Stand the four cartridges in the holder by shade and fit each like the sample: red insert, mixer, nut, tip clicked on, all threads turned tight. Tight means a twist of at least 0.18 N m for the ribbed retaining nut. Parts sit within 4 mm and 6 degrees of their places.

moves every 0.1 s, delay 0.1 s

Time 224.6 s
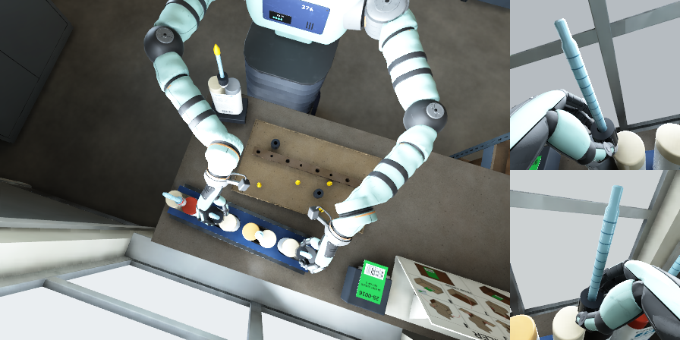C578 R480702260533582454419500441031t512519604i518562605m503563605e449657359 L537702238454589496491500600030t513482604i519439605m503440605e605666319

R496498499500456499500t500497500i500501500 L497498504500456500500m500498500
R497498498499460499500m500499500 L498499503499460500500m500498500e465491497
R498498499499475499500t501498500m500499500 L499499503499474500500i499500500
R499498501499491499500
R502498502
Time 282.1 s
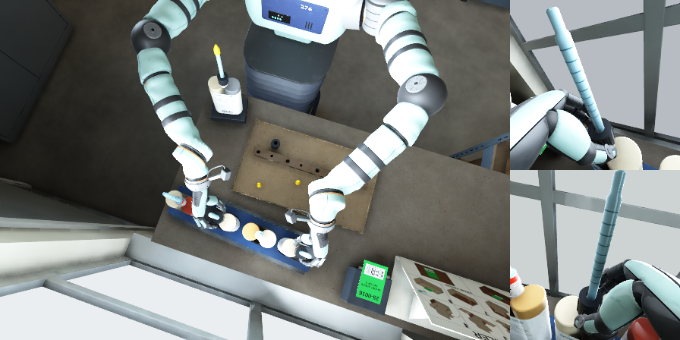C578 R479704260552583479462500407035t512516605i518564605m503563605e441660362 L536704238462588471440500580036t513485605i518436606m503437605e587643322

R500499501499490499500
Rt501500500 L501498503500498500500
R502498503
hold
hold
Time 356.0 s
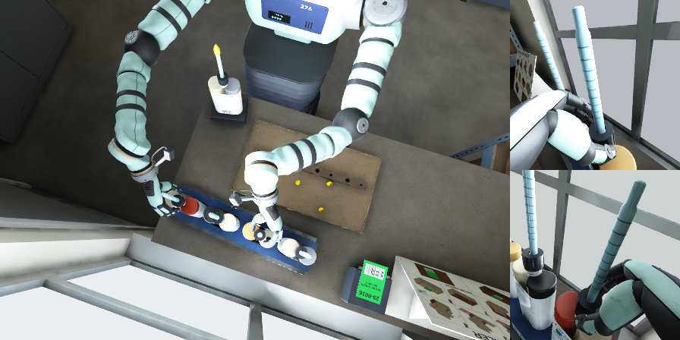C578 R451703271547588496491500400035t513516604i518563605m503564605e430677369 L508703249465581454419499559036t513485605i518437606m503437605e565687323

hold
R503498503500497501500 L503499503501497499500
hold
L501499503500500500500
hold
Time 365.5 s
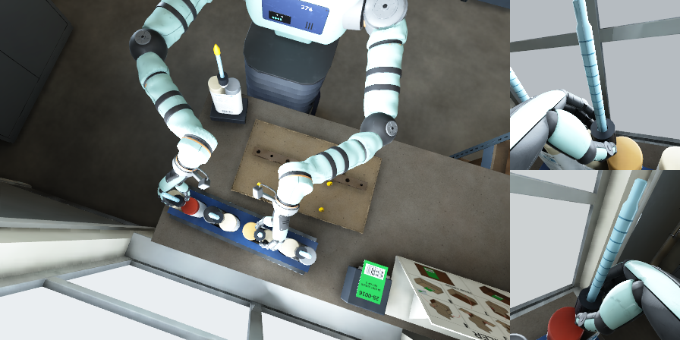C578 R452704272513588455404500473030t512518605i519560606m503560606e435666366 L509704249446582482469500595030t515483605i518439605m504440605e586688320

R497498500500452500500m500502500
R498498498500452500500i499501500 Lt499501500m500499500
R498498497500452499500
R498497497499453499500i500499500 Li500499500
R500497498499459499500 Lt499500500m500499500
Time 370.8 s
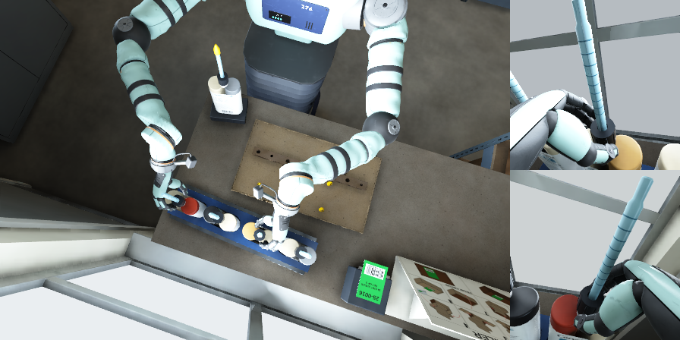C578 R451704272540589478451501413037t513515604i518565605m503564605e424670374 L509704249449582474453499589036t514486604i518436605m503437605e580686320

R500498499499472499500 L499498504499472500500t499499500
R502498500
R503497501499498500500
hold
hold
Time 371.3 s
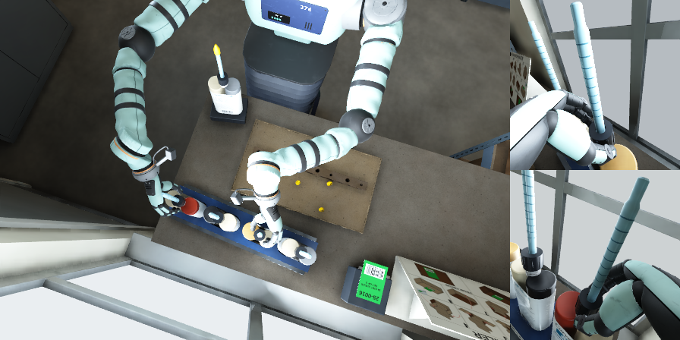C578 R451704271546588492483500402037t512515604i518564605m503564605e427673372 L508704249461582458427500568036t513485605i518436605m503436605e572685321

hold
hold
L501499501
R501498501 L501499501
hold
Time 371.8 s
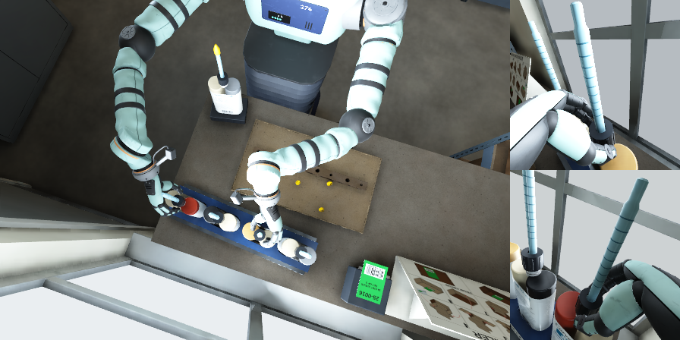C578 R451704271546588492482500402037t512515604i518564605m503564605e427673372 L508704249461582458427500569036t513485605i518436605m503436605e571685321

R501498501
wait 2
Rt500505500i500495500m500495500 Lt500495500i499504500m500505500
R501499502500501500500t500510500i500489500m500489500 Lt500489500i499510500m500511500
Rt500504500i500498500m500499500 Lt500496500i500502500m500501500
R501498501t501512497i500493498m500497498 Lt501488497i500505499m500501499
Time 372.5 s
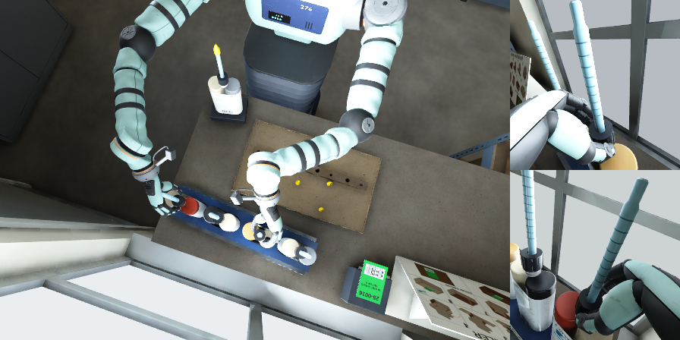C578 R451704271546588491482500402027t513519605i518559606m503558606e427673372 L508704249461582458427500569026t513481605i517442605m503442606e571685321

Rt502522493i499487496m500494497 Lt502478492i500511496m500504497
Rt503528490i499482494m500491497 Lt503473490i499516495m501508497
Rt502519494i499487496m501494498
R501498502500502500500t501517495 L502498501500503500500t503473490i499519494m500510497
R501498503500513500500 L503498500500516500500m500510497
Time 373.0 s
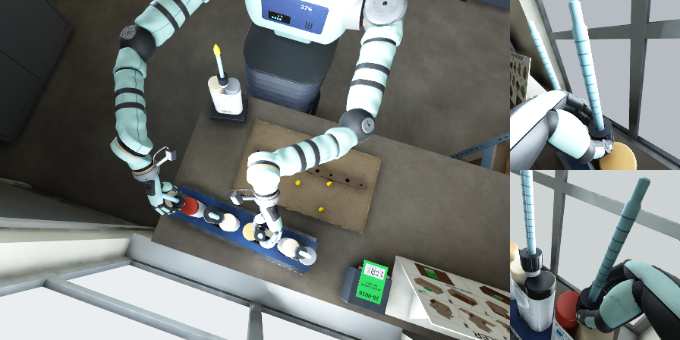C578 R451704271546588491482500402024t513522604i518558605m503559604e427673372 L508704249461582458427500569023t513478604i517441605m504442605e571685321

R502498503500525500500i500488497m500495499 L503499499500530500500
R504499504500534500500 L504499498501539500500t502472489e539498495
R504499504500538500500 L503498498501539500500e532496497
R502499503500538500500 L501498499500525501500t497471488m501506498
R501498502499533500500t506518494i498487496m500492497
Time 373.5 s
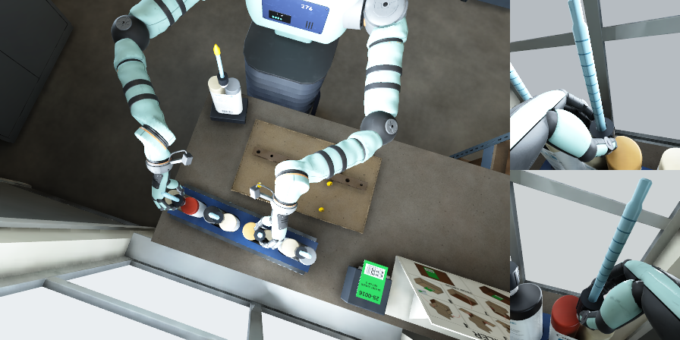C578 R452704272537588471439500421024t510523604i519558605m504560605e424667374 L509704249446583484471500596022t518479605i517443604m503444604e587685319

R500498502499520500500t508520493i498485495m500490496
R500498502500508500500t509523492i498484494m500489496 Lt495472489i500516495
Rt510524491i498483494 L501497502
Lt494472489
Rt508518494i498487496m500492497 Lt496478493i501512497m500505499
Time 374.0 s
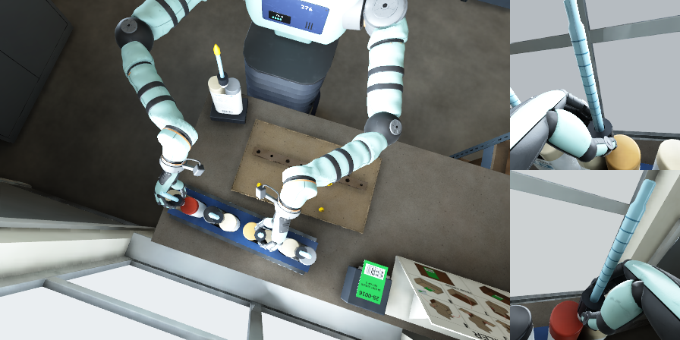C578 R452704272526588461417500444023t508523603i519557605m503560605e428665371 L508704249444582488478500598022t518479604i517443605m503444604e588685319

Rt503506499i499496499m500497499 Lt498492498i500504499m500502499
R499498502500500499500t500499500i500501500m500501500 Lt500501500i500499500m500499500
Rt500499500i500501500m500501500 Lt500501500
Rt500498500i500502500m500502500 Lt500501500i500498500m500498500
Ri500502500m500503500 Lt500501500i500498500m500497500
Rt500497500i500503500m500503500 Lt499505499i500495500m500495500
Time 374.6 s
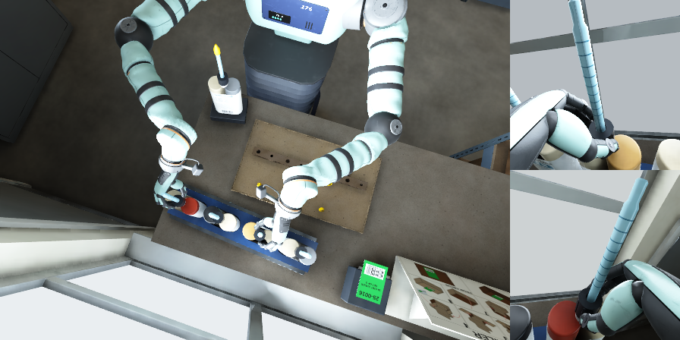C578 R451704272527588461417500444029t508520603i519560605m503562605e428665371 L508704249444582488479500598027t519482605i517441605m503442604e588685319

Rm500501500 Lt496505499i500495500
Lt495503500i501497500m500497501
Rt503497501i499501500 Lt496500500
Rt504497501
Rt504498501 Lt499499500
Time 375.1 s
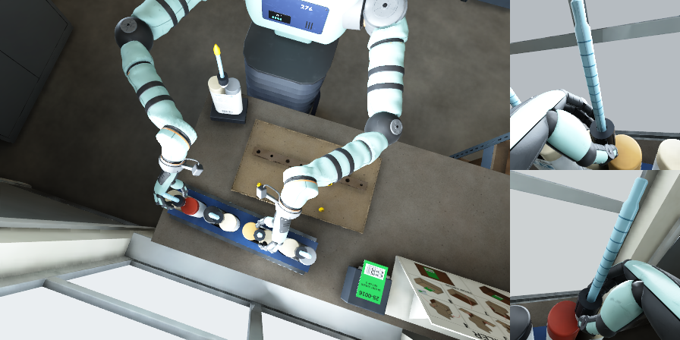C578 R451704272527588461417500444034t509517604i519563605m503564605e428665371 L509704249444582488479500598036t514486604i518436605m503437605e588685319

hold
hold
Rt501500500
L500497502
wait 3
R501498501500501500500t500506500i499494500m501494500 L501498501500501500500t499495500i500505500m500505500
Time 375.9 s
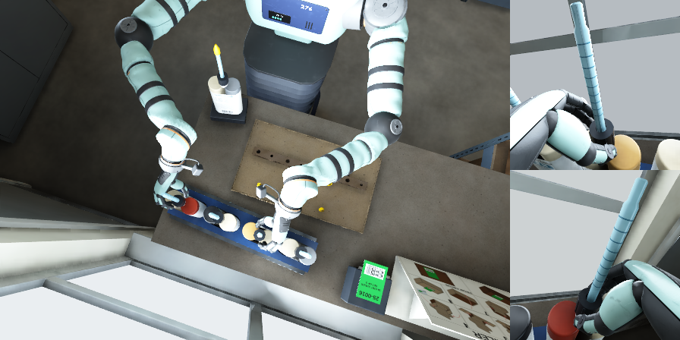C578 R451704272527588461417500444036t512515605i518563605m503564605e428665371 L508704249444582488479500598036t513485604i518436605m503437605e588685319

Rt500511500i499489500m501489500 Lt499489500i500510500m500511500
Rt501507499i500495499m500498499 Lt500496500i500501500m500501500
Rt502516495i500490497m500497498 Lt501488497i500505499m501502499
Rt503526490i499484494m500493497 Lt502478492i499512496m501504497
Rt503527490i499482494m500492497 Lt503473490i499517495m500508497
R500498501t503527490i499480493m500490497
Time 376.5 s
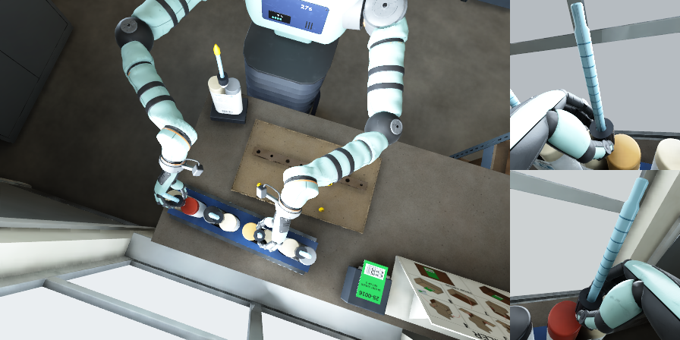C578 R451704272526588461417500445024t512522604i518558605m503558605e428665371 L508704249444582489480500598023t513478604i517441605m504442604e588685319

R500498501500502500500 L501498501499503500500t503474490i500519494m500510497
R501498502500511500500 L501498500500516500500m501509497
R502498502499520501500t504528489m501492497 L501499499501530500500
R503498501500525501500 L501498497500538500500
R502498502500526500500e526495482 L500498497500538501500t499472489m500507498
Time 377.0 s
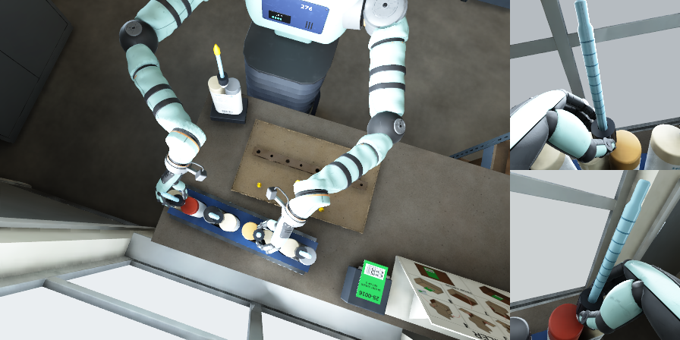C578 R452704271518588456407500463023t510522604i518557605m504559605e431664368 L509704249444582507510499599023t517479604i518442605m503444604e590685319

R501498503500516500500t507524492i499484495 L499497500499525501500
R499498503500506501500t509526490i499482494m500488496 L499498503499510500500t498471488i499520493m500505499
Rt510526490 Lt497474490i499519494m501503500
Rt511526490i498483494 Lt498471488i499520493
Lt500476490m500504498
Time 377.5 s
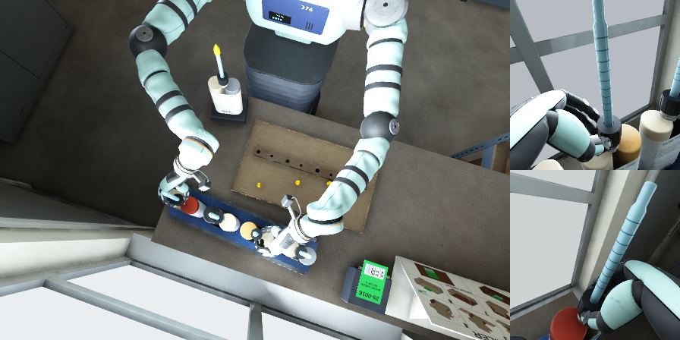C578 R452703272508588454402500482023t508523604i519556605m504560605e438662364 L509703248447582522539500592012t510471602i519443605m504450603e584683319

Lt505477490i498520493m500505498
L499498503t504492497i499508498m500505499
Lt504494499i499506499
Rt510524491i499485494m499489496 Lt503499501i500504500m500502501
Rt505511497i499493498m500495498 Lt503503502i500501500m500499501
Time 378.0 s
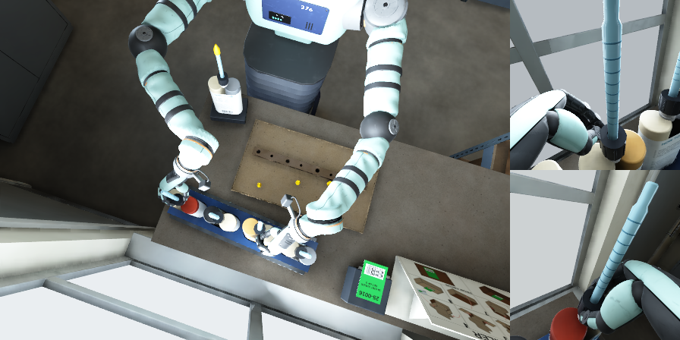C578 R452704271509588454402500481023t509523604i518556605m504560605e438662364 L509704248448582523539500592000t511457598i517455603m504452603e584683319

R500499502499500499500t499500500i500501500m501500500 Lt502514504i500492501m500492501
Rt500499500m501501500 L500498503500499500500t502524505i500484502m500486501
R499498503500500500500t500499500i500502500m500502500 Lt501527505i500484502m500487501
R499498503500489500500t501499500i500502500m500502500 L500498505500488500500t502531505
R498498503500473500500t500497500i500503500m500504500 L500498508500471499500t502534505
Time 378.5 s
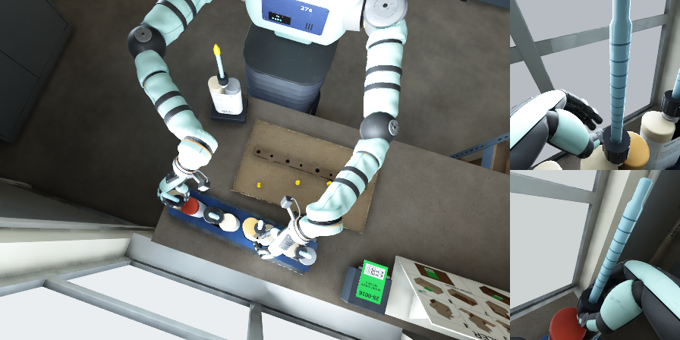C578 R452704271510588454402500478028t509520604i519559605m504562605e437662364 L509704247447582521536499593012t512463599i518439605m504439605e584682319

R497497503500460500500t502494500i499504500m499503500 L499499513500458499500t502536504
R496497503500453500500t503495500m499501500 L496499515499451500500t502538503
R495497502499452499500t503497500m499499500 L493498513498450500500t503538502
R495497501499455499500t502500500i500501500 L490498512498453500500t503541501
R494497501498468499500 L489498510498466500500t505540499
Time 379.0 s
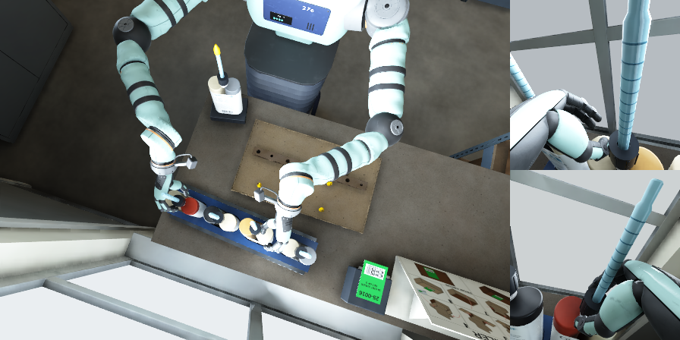C578 R453704271540589479453501412036t512515604i518563605m503564605e424669374 L512703248451582471448500585026t509475602i518436605m504437605e583683319

R496498501498486499500 L488499508499485500500t507540498
Lt507541497
Lt509540497
R496499502500500499500 L487500508t509539497
R496499503 Lt510536498
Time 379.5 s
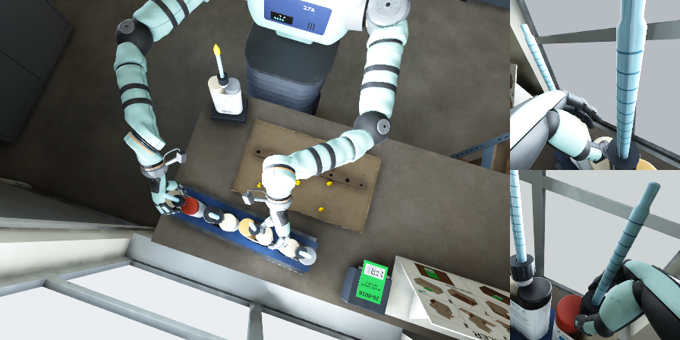C578 R452704271543589483464500407036t513515604i518563605m503564605e424671374 L512703248456582464437501578027t509476603i518436605m504437605e579683319

Lt509535498
Lt508533498
Lt507532499
Ri500499500m500499500 Lt508533499i500501500
Rt500506501i500494500m500494500 Lt504516502i500507500m500506500
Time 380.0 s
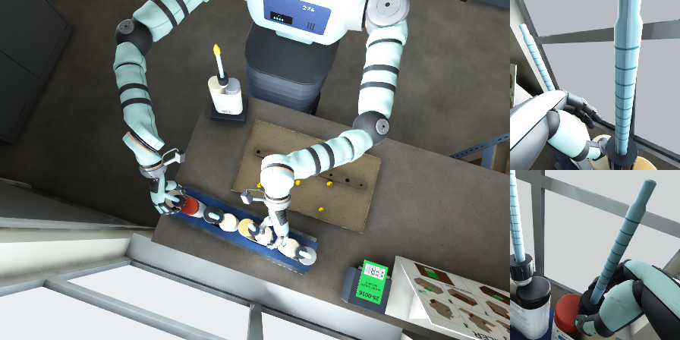C578 R452704271544588483464500407036t513515604i518563605m503564605e424671374 L511703248456582464437501578024t510473602i518436605m504437605e578683319

Rt500511501i500489500m500489500 L489499507500501501500t503507502i500511500m500510500
Rt501508499i500495499m500498499 L490499506t503503502i500506499m500505500
Rt501516495i499491497m500496498 Lt504508503i500505500m500505500
Rt502526490i499486494m500492496 Lt504512504i500501500m499500500
R499498501t502522492i499487495 Lt505505502i500507498m500503499
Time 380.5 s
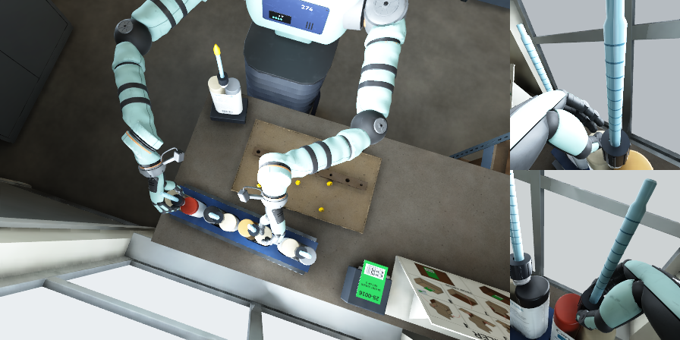C578 R451704271544588483464500407023t513522604i518557605m503560605e424671374 L509703249456582464438501578006t509464600i518446605m503445605e578684319

Rt501515495i500490497m501493498 Lt505495499i499513496m500507498
Lt505488495i499516494m501509497
R499498503499507500500 L497498501500510500500t504491497i499510496
R500498503500517500500t500516495i499491498 L498498497500526500500t502516506i500492503m500496502
R501498503500524500500e503487497 L499498495500536500500
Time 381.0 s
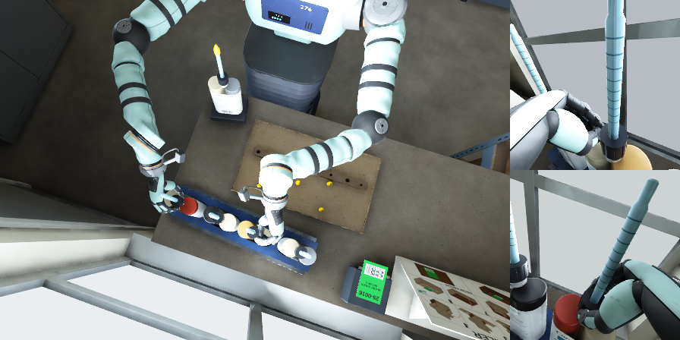C578 R451704271542588479457500410023t513522604i518557604m504559605e424670374 L508704249452582470447500585000t511458599i517455603m504452603e579684319

R501498502500527500500t502517495i499490497 L498499494501540500500i501494502
R499499501500521500500t504515496i499491497 L496499496500531501500t503517504
Rt506518495i499490497m500491497 L495498500t503517504
R497498503t507520493i499489496m500489496 Lt504516503
Rt506523492i499488496 L495498505500501500500t505516503
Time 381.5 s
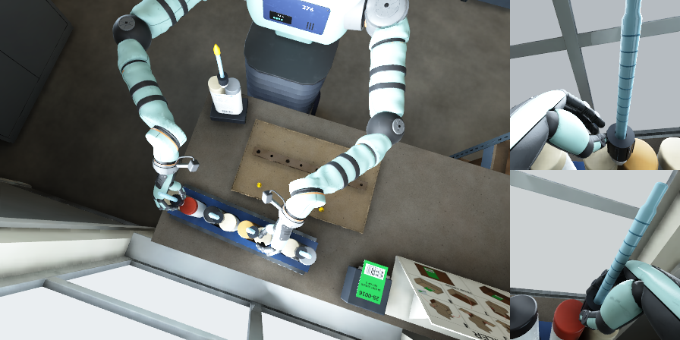C578 R452704271533588467430500428018t513525603i518552604m504559605e426665373 L508703246443582496493500600008t510468603i518448606m504447605e588683319

Ri499491497m500489496 Lt506517503
Rt502523491i499488496m500486496 Lt507518504
Rt502524490m500485495
Ri500488496 L495499505t508518503
Rt501518494i500492498m501490497 Lt509522502i500497500m500497500
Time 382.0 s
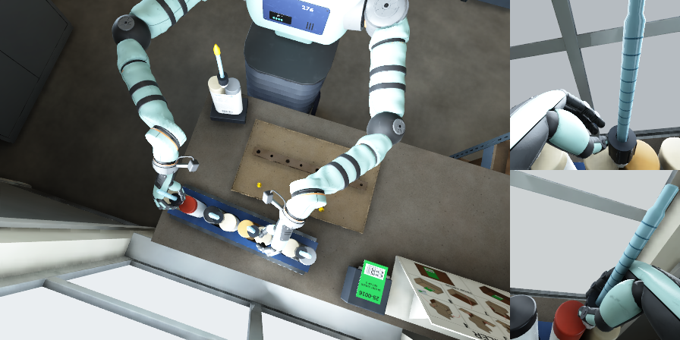C578 R452704271533588467430500428016t514526603i517550603m503558605e426665373 L509703246443582496494500600010t510471604i518448606m504447605e588683319

Rt500505499i500499500m501497500 Lt510529501i500491500m500491500
Rt500499500i499502500m500501500 L494499506500499500500t510533500i500490500m500490500
Rt500499500i499503500m500502500 Lt511534499
Rt500499500i500503500m500502500 Lt512533498
Rt500498500i500503500m500502500 L493499510501500501500t513533498
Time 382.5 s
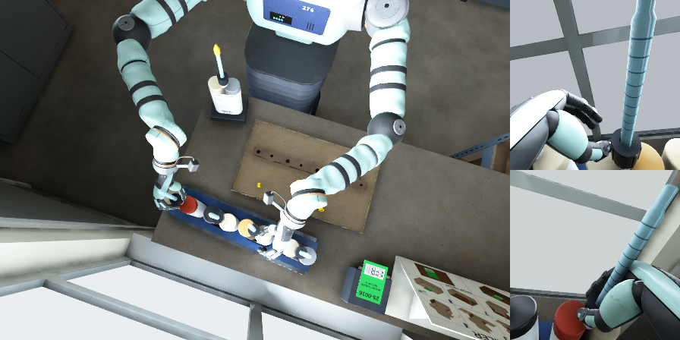C578 R452704270533588468430500428021t514523604i517552604m503561605e425665373 L509703245444582495493501600029t510479604i518437606m503437605e588683319

R497499505t500493500i500507501m500505500 L494500513t513532497
Rt499492500i500510501m500504500 L494500514t513532497
R498498505t498492500i500510501m500501500 L496499511t513518497
Ri500507500 L501499505t497487502
Rt499499500i500502500 Lt493478503
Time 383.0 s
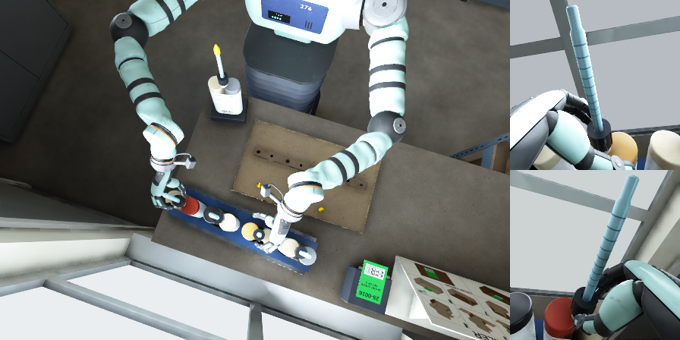C578 R450704272534588467430500428038t513514604i517565605m503564605e425665374 L507703250443582496493500600056t522506603i518437606m503437605e590684319

Rt500501500i500499500 Lt492480502
Lt496488500
R500498502 Lt497494500
hold
R499498503 Lt499499500
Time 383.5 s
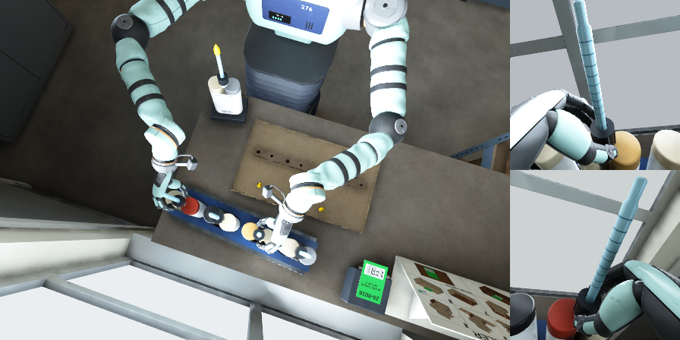C578 R451704272534588467430500428037t513514604i517564605m503564605e425665373 L508704249443582496493500600035t513485605i518437606m503437605e591684319

L500498502
R500498502
hold
hold
R496487505 L508488502
R492476510 L515478502
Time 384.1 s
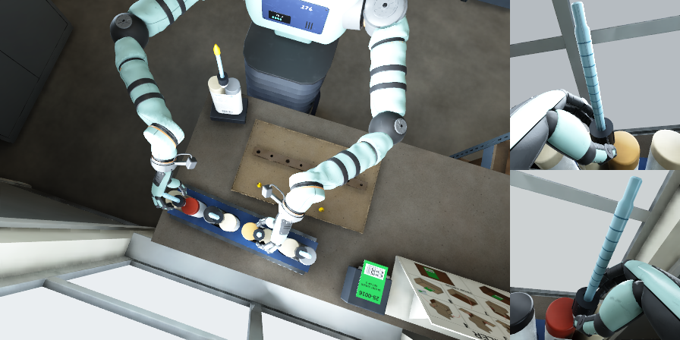C578 R450703272534588467430500428037t513515604i517564605m503564605e424664374 L508703250443582496493500600035t513485605i518437606m503437605e592683319

R492472512 L517474503
R493475511 L515477503
R496485506 L509485502
R498495502
hold
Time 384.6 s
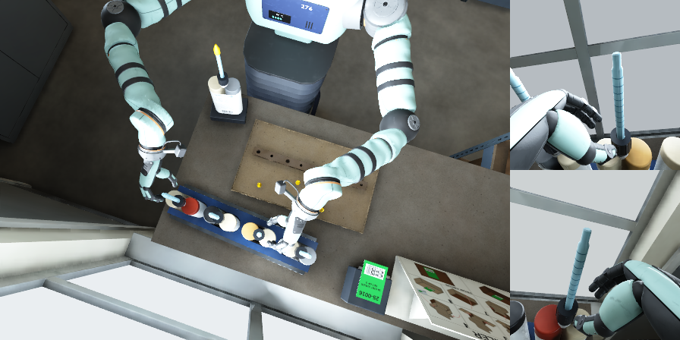C578 R447692276534588467430500428037t513515604i517564605m503564605e421660378 L515693250443582496493500600035t513485605i518437606m503437605e596680319

L500499501
hold
hold
R502497502 L502498502
R502498501
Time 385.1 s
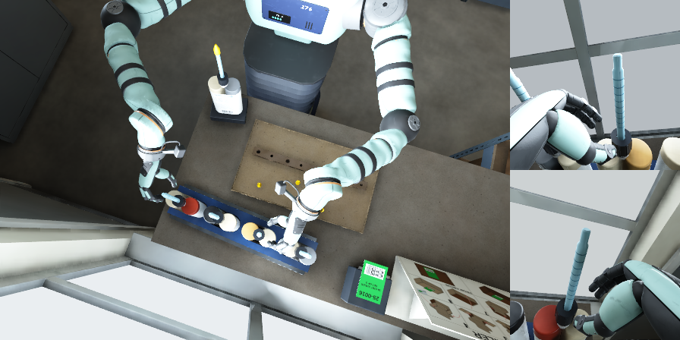C578 R446692276534588467430500428037t513515604i517564605m503564605e421659378 L515693250443582496493500600035t513485605i518437606m503437605e596680319

hold
hold
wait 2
Ri500501501m500499500
R501498501t500494501i500507501m500493497
Rt500485502i498516501m501479483
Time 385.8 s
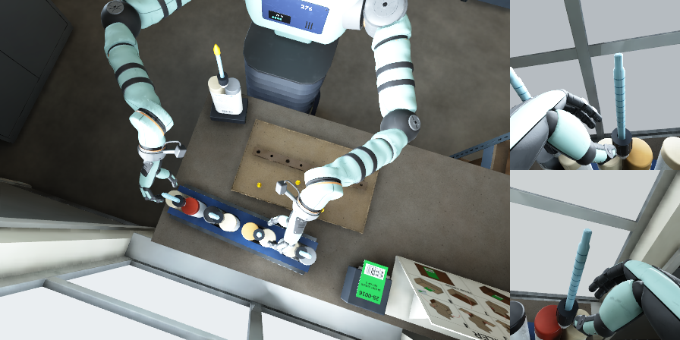C578 R447692276534588467430500428038t513513604i517566606m503561604e421659378 L515693250443582496493500600035t513485605i518437606m503437605e597680319

Rt500479500i496521499m502475466
Rt500482497i496517497m501483467
Rt500489497
Rm500498492
Rm500499495
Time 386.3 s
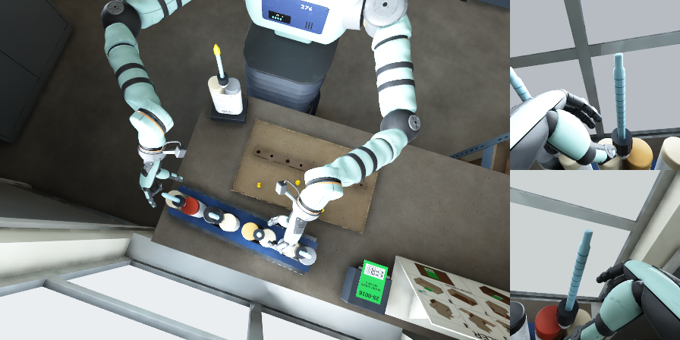C578 R447692276534588467430500428060t513490603i513588604m505536567e422659378 L515693250443582496493500600035t513485605i518437606m503437605e597680319

Rm500500496
hold
Li500499500
Lt500504501i499494501m500505498
Lt500512501i498486501m500516487
Lt500520499i496479499m501524472
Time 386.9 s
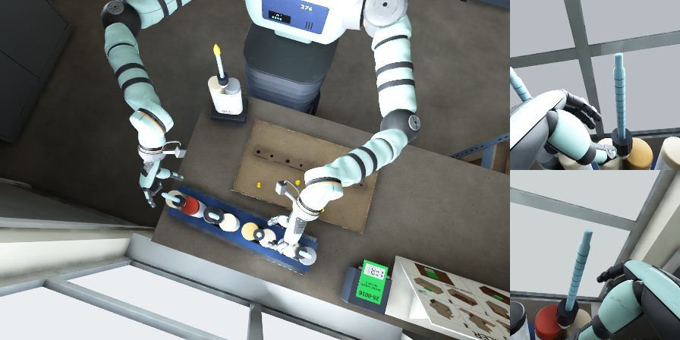C578 R447692276534588467430500428061t513489603i513589604m505536563e422659378 L515693250443582496493500600040t513489606i517430607m503444601e597680319

Lt500521498i496481497m502520466
Lm501510473
Lm501501487
Lm500500493
hold
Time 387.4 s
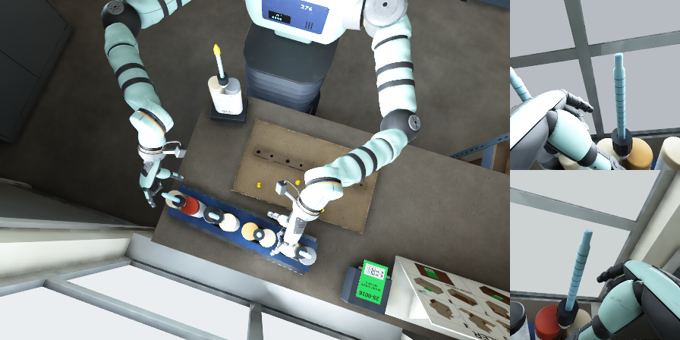C578 R447692276534588467430500428061t513489603i513589604m505536563e422659378 L515693250443582496493500600060t513510603i513411604m505463564e597680319

hold
hold
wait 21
L508505505500504500500t500495501i500505501
L516512510499508500500t500489501i500512501
L525519514499514499500t500485501i500516501
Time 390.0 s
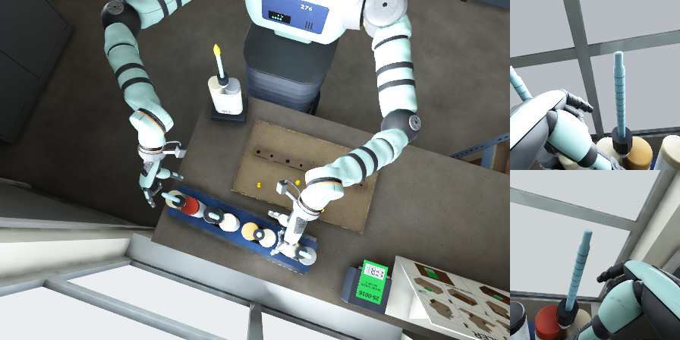C578 R447692276534588467430500428061t513489603i513589604m505536563e421659378 L517696251443582498497500600055t513507604i513415605m505463562e601682320

L530523517499519499500t500487500i500514500
L531524518499522499500t500489500i500513500
L529523517499523499500t500488500i500513500
L527521516499524499500t500488500i500511500
L525521516500525499500t500490500i500504500
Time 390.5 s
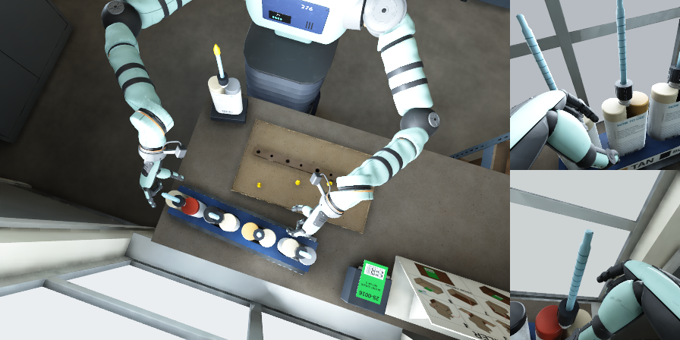C578 R447692276534588467430500428061t513489603i513589604m505536563e422659378 L533708261448583517534502594024t513487605i513437605m505463562e617691326

L525522516500526498500t500502500
L526523516499528498500t500495499i500509499m500500499
L526524517499529499500t500498500i500501500m500500501
L526524518499530499500t500493499i500505499m501500500
L527525519499530498500t501483496i502514496m500500498
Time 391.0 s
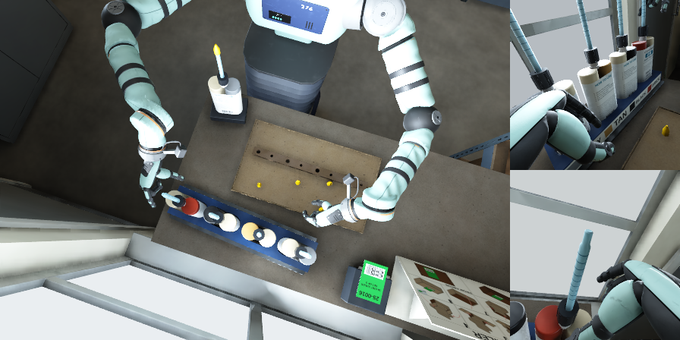C578 R447692276534588467430500428061t513489603i513589604m505536563e422659378 L546720269462585537572503569014t513481604i513444605m505463562e620696329

L528527520499530498500t500498500i500502500m499500500
L528528522498530498500t500504501i499494501m500500501
L528530523498529497500
L527531523499526497500
L524530522500522498500
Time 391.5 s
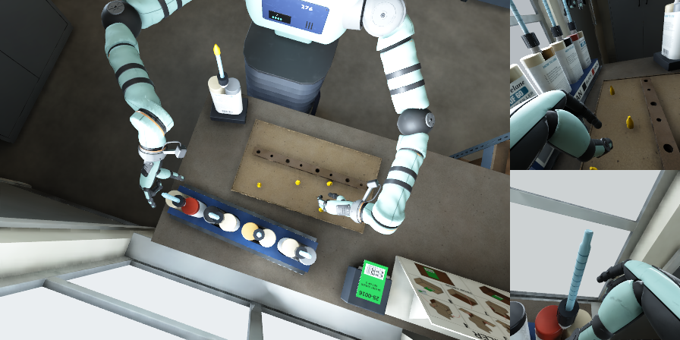C578 R447692276534588467430500428061t513489603i513589604m505536563e422659378 L563738282491587548599502516012t513478604i513443605m505463562e617701330

L517525518500515498500t500501500
L510518514500509498500
L504509509
hold
L500499501
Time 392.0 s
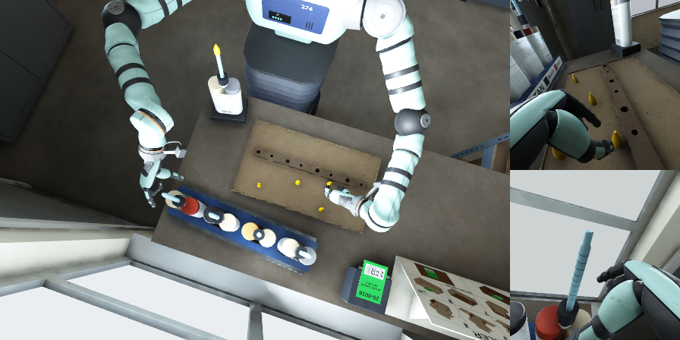C578 R447692276534588467430500428061t513489603i513589604m505536563e422659378 L570749288502587549600500496013t513479604i513443605m506463562e618704332

hold
hold
hold
hold
L499498501
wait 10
L499506505499501501500
